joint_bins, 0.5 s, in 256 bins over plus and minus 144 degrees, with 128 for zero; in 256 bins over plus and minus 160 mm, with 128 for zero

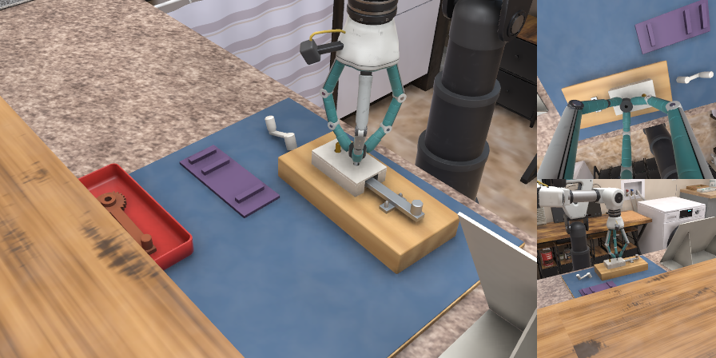R joints 88 16 -99 122 83 -83 -117, 396 87 105, 0 0 -100, -73 -69 0, 18, tips 0 -16 199, 13 8 199, -14 8 199. Torso joints 488. Camera 927 555 636, -47 -60 -64, -78 63 -1

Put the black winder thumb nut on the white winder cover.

128 128 128 128 127 128 128 5 128 128 128 128 128 128 128 128 128 128
